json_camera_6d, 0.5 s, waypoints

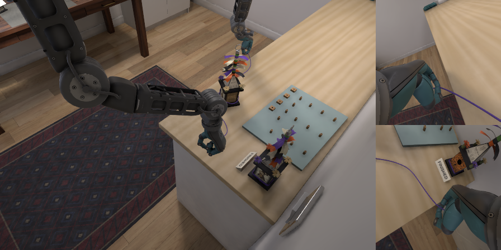R 57 90 866, -53 53 66, 80 56 19, 0, tips 18 39 106, 20 48 107, 7 45 63, -11 43 55. L 335 -404 1357, 5 78 62, -62 52 -59, 0, tips 17 -39 105, 20 -48 107, 7 -45 63, -10 -43 56. Base. Camera 1612, 1 -62 -79
{"right": {"position": [0.057, 0.090, 0.866], "rotation": [0.269, -0.634, 0.724, 0.804, 0.562, 0.193], "gripper": 0.000, "thumb": [0.018, 0.039, 0.106], "index": [0.020, 0.048, 0.107], "middle": [0.007, 0.045, 0.063], "ring": [-0.011, 0.043, 0.055]}, "left": {"position": [0.335, -0.404, 1.357], "rotation": [0.786, 0.352, -0.508, -0.616, 0.519, -0.593], "gripper": 0.000, "thumb": [0.017, -0.039, 0.105], "index": [0.020, -0.048, 0.107], "middle": [0.007, -0.045, 0.063], "ring": [-0.010, -0.043, 0.056]}, "base": [0.000, 0.000, 0.000]}

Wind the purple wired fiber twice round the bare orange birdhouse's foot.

{"right": {"position": [0.036, 0.102, 0.892], "rotation": [0.539, -0.574, 0.616, 0.748, 0.662, -0.038], "gripper": 0.000, "thumb": [0.019, 0.046, 0.101], "index": [0.021, 0.041, 0.102], "middle": [0.007, 0.045, 0.063], "ring": [-0.011, 0.043, 0.055]}, "left": {"position": [0.335, -0.404, 1.357], "rotation": [0.786, 0.352, -0.508, -0.615, 0.519, -0.593], "gripper": 0.000, "thumb": [0.018, -0.047, 0.101], "index": [0.021, -0.041, 0.102], "middle": [0.007, -0.045, 0.063], "ring": [-0.010, -0.043, 0.056]}, "base": [0.000, 0.000, 0.000]}
